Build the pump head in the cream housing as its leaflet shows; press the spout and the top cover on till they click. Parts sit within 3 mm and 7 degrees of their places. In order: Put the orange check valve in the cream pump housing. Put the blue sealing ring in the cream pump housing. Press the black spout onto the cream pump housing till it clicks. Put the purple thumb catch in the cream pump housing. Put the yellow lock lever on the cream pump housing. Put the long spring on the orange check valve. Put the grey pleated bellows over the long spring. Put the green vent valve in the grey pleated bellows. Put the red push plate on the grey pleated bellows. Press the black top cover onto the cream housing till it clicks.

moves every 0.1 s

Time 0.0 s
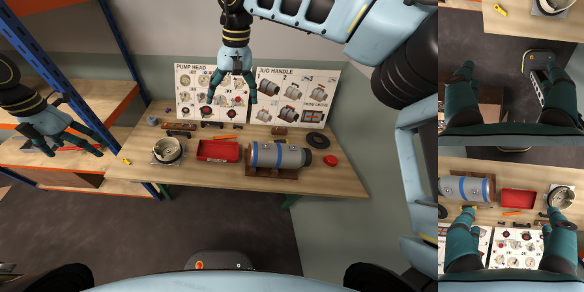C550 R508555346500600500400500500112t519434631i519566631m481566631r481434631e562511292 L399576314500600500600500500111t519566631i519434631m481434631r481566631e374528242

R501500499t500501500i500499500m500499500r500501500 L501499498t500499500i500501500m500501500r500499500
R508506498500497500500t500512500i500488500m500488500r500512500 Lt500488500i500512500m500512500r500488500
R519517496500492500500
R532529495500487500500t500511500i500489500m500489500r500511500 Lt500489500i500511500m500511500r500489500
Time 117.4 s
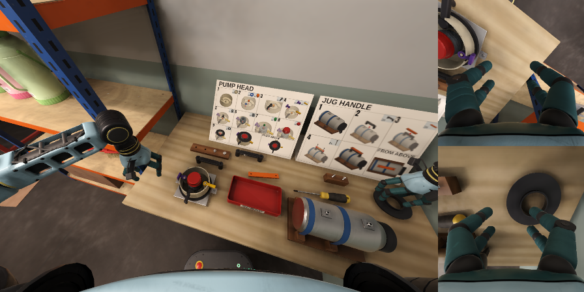C550 R658627297499600499595501470058t519463631i519537631m481537631r481463631e625548232 L433613316500600501403500477059t519538631i519462631m481462631r481538631e378559263

R536503496
R519501497
hold
hold
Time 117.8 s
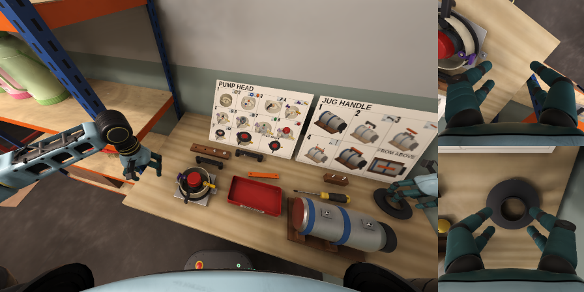C550 R667628296499600500595500470058t519463631i519537631m481537631r481463631e625549237 L433613316500600501403500477059t519538631i519462631m481462631r481538631e378559263

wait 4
R498499499
hold
hold
R498499499
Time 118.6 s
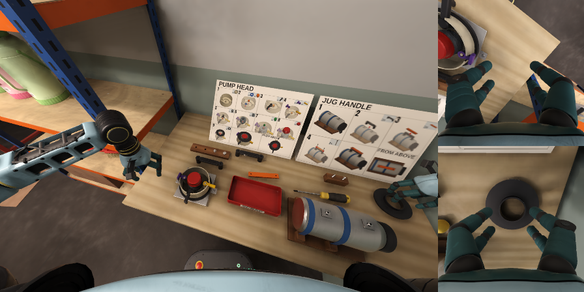C550 R667628296500600500595500470058t519463631i519537631m481537631r481463631e625549237 L433613316500600501403500477059t519538631i519462631m481462631r481538631e378559263

hold
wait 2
R500510500
R502522500
R502529500
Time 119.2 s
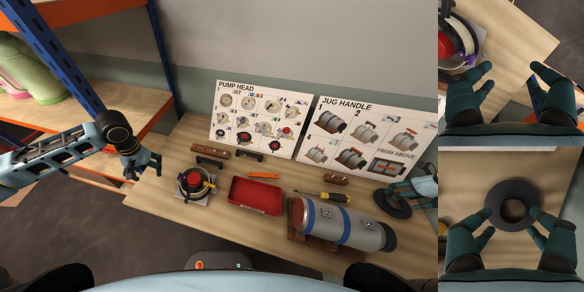C550 R668632296500600500595500470058t519463631i519537631m481537631r481463631e625549238 L434613316500600501403500477059t519538631i519462631m481462631r481538631e378559263

R501527500
R500518500
R500509499
R499503499
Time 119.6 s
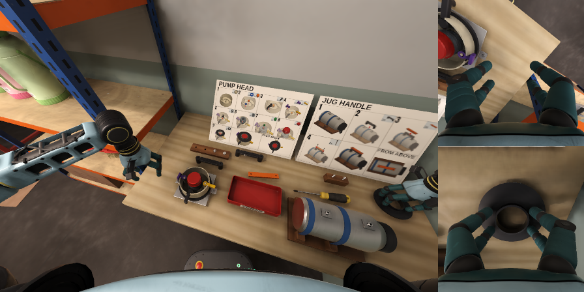C550 R668638296500600500595500470058t519463631i519537631m481537631r481463631e625550242 L433613316500600501403500477059t519538631i519462631m481462631r481538631e378559263

Rt500506500i500494500m500494500r500506500
Rt500502500i500498500m500498500r500502500
Rt500505499i500492499m500492499r500508499
Rt500508499i500487498m500487498r500513498
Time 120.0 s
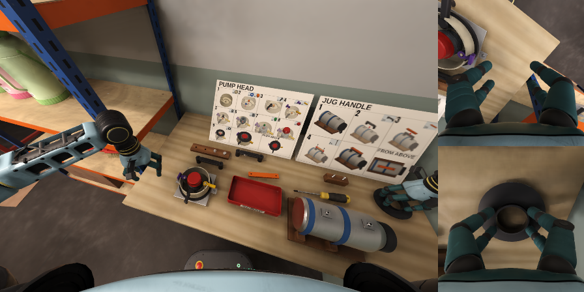C550 R668638296500600500595500470049t519467630i519533631m481533631r481468631e625550242 L434613316500600501403500477059t519538631i519462631m481462631r481538631e378559263

Rt500510499i500485498m500485498r500514498
Rt500509499i500486498m500486498r500514498
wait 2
R499491499
R496481500
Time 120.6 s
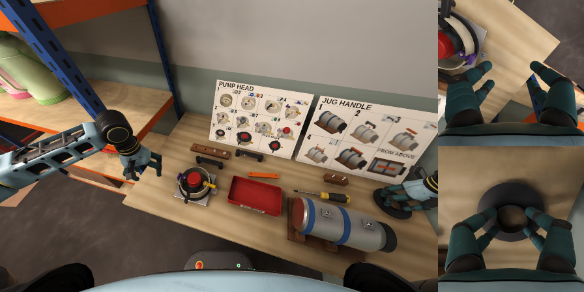C550 R668638296500600500595500470044t519470630i519530631m481530631r481470631e625550242 L434613316500600501403500477059t519538631i519462631m481462631r481538631e378559263

R487468503
R474460506
R458460510
R444467513
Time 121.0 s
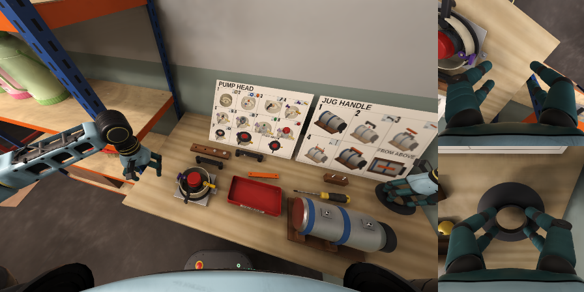C550 R662627298500600500595500470044t519470630i519530631m481530631r481470631e625548235 L433613316500600501403500477059t519538631i519462631m481462631r481538631e378559263

R435476515e499500485
R430484516e499501491
R427489516e499502497
R426491515
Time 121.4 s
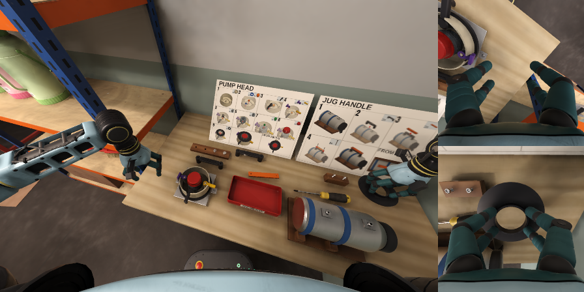C550 R642621303501600500595499470044t519470630i519530631m481530631r481470631e625548230 L434612316500600501403500477059t519538631i519462631m481462631r481538631e378559263

R426492514
R426493513
R425493512
R425493512
